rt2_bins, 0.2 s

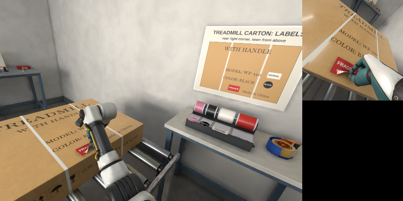R 695 -246 56, -12 5 -99, 99 12 -11, 0, tips 14 41 124, 16 55 125, 6 45 64, -10 43 58, -22 41 53. Base. Head -42 16. Camera 129 -66 526, 67 -64 -37, -66 -74 9

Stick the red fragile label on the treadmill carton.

0 127 129 128 128 128 128 221 128 117 128 127 138 128 128 128 130 128 126 131 127 128 130 128 128 128 128 128
